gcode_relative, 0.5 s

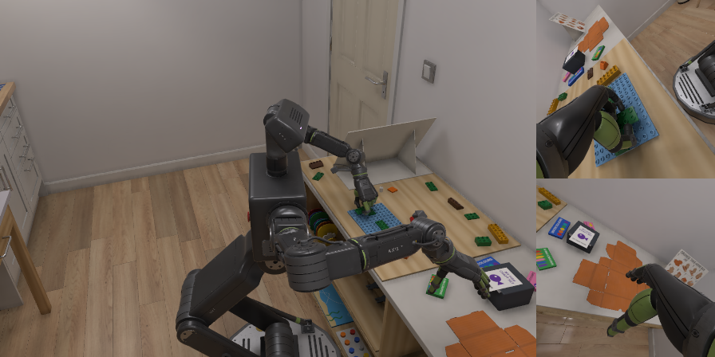R 445 -386 269, 0 0 -100, 100 0 0, 96, tips 15 -12 123, 21 106 124, 4 106 125, -13 107 122, -28 104 102. L 358 276 35, 0 1 -100, -29 96 1, 16, tips 17 -25 106, 17 -68 107, 6 -45 63, -10 -42 56, -22 -41 51. Base. Camera -6 -1194 1118, 0 85 -52, 100 -3 -5

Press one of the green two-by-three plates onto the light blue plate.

T1 G91 G1 X0.4 Y0.1 Z-0.2
T2 G91 G1 X-0.4 Y-0.3 Z-3.1 A0.0 B0.0 C-0.6 S0.8
